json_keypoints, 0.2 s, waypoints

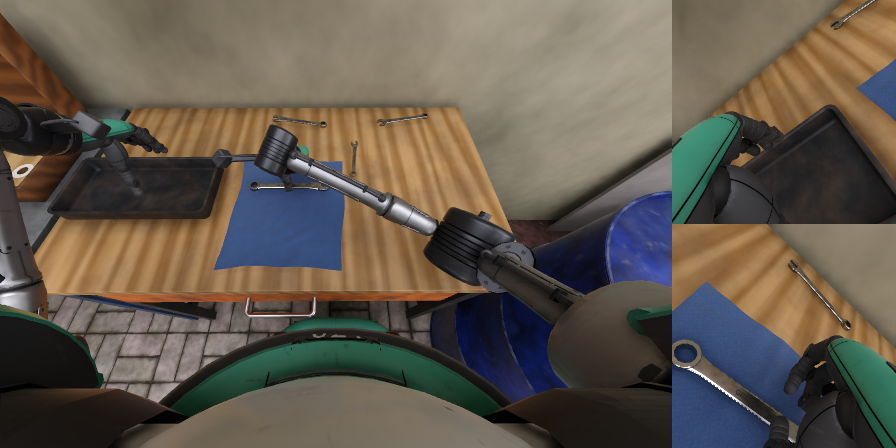R 501 118 830, 1 -1 -100, 100 8 1, 12, tips 18 28 106, 18 66 108, 6 44 74, -10 40 66, -21 39 59. L 448 390 929, 0 0 -100, -100 0 0, 96, tips 15 12 123, 21 -106 124, 4 -106 125, -13 -107 122, -28 -104 102. Base. Head 0 54. Camera 121 0 1284, 48 0 -88, 0 -100 0
{"right": {"points": [500.1, 118.3, 949.8, 485.5, 116.4, 829.6, 517.4, 118.8, 830.0], "thumb": [17.6, 27.7, 106.4], "index": [17.7, 65.8, 108.0], "middle": [6.2, 43.6, 73.9], "ring": [-9.9, 40.1, 65.6], "little": [-21.4, 38.6, 59.4]}, "left": {"points": [448.0, 389.7, 1049.3, 389.9, 389.8, 929.3, 505.9, 389.8, 929.3], "thumb": [15.0, 12.0, 123.1], "index": [21.1, -105.7, 124.2], "middle": [4.0, -106.2, 125.3], "ring": [-12.6, -106.9, 121.5], "little": [-28.1, -104.4, 102.2]}, "base": [0.0, 0.0, 0.000], "head": [-0.001, 0.951]}

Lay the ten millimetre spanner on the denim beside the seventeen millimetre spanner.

{"right": {"points": [504.7, 110.2, 954.7, 490.4, 106.1, 834.6, 521.8, 113.1, 834.9], "thumb": [17.5, 27.7, 106.4], "index": [17.0, 65.8, 108.0], "middle": [6.2, 43.9, 73.5], "ring": [-10.0, 40.1, 65.4], "little": [-21.2, 38.6, 59.5]}, "left": {"points": [447.9, 389.6, 1049.6, 389.9, 389.7, 929.6, 505.9, 389.7, 929.6]}, "base": [0.1, 0.0, 0.000]}
